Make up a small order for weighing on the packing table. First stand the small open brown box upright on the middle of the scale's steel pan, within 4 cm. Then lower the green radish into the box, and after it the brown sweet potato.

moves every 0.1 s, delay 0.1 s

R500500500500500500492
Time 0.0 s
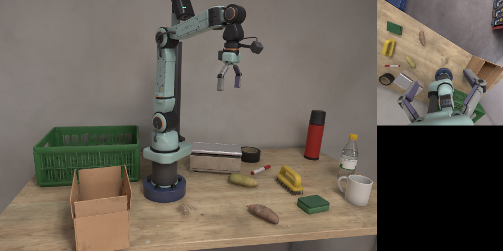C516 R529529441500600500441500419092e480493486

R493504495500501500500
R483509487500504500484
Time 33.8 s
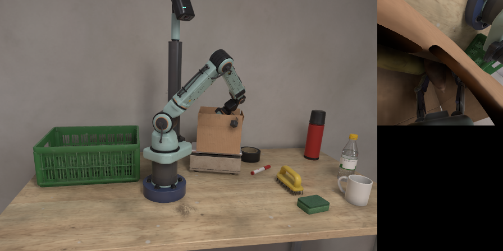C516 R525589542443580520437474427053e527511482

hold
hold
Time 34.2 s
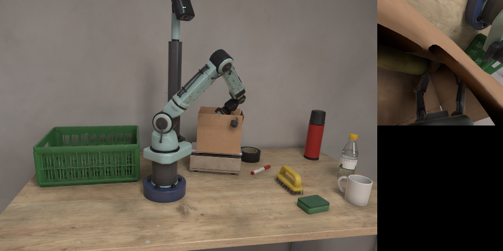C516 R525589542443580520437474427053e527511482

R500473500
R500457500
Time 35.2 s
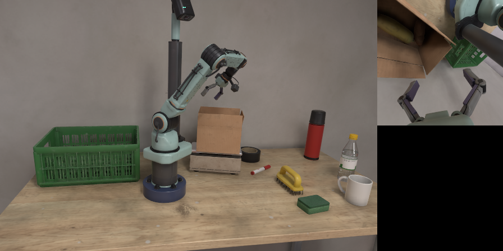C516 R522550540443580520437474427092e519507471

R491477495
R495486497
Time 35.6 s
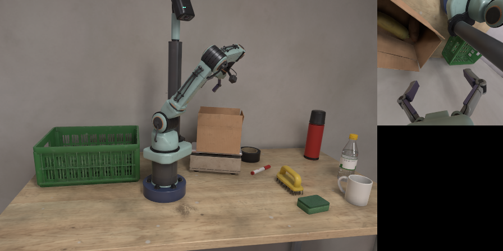C516 R520542538443579520437474427092e519508467

hold
hold
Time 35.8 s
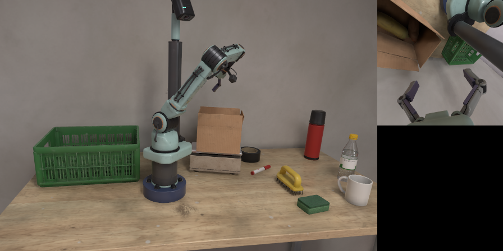C516 R520542538443579520437474427092e519509467

hold
hold
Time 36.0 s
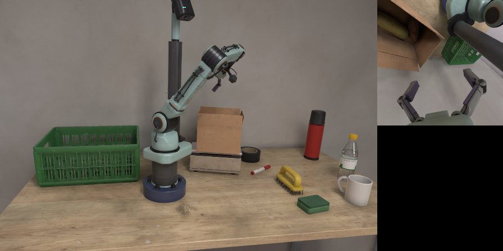C516 R520542538443579520437473427092e519509467

hold
hold
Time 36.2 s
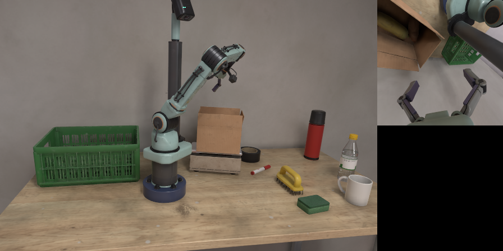C516 R520542538443579520437473427092e519509467

hold
hold
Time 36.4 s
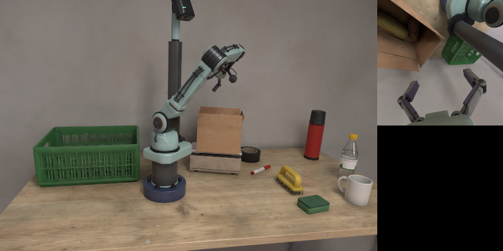C516 R520542538443579520437473427092e519509467

done
